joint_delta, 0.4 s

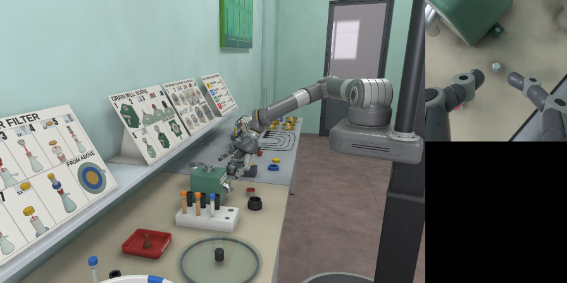R joints 60 90 72 123 89 -53 -64, 565 116 877, 28 41 -87, 82 -57 0, 31, tips 0 -28 176, 30 124 157, 0 26 178, -30 125 157. Torso joints 852. Camera -74 1260 1397, 53 -80 -28, -84 -55 -2

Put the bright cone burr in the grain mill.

R491501496491506500482501t500500500i500500500m500500500r500500500
